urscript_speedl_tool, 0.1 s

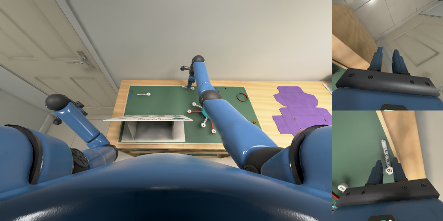R 189 698 613, -6 100 1, 24 0 97, 28. L -522 617 315, -23 94 25, -74 -34 58, 28. Base. Head 0 62. Camera 750, 0 88 47, 100 0 0

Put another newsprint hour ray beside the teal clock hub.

speedl(in_tool([-0.005, -0.006, 0.082, 0.01, -0.04, -0.03]), a=5) # right
rq_move(180) # right
speedl(in_tool([0.000, 0.000, 0.000, 0.00, 0.00, 0.00]), a=5) # left
rq_move(180) # left
set_base([0.000, 0.000, 0.00])
set_head([0.00, 0.00])
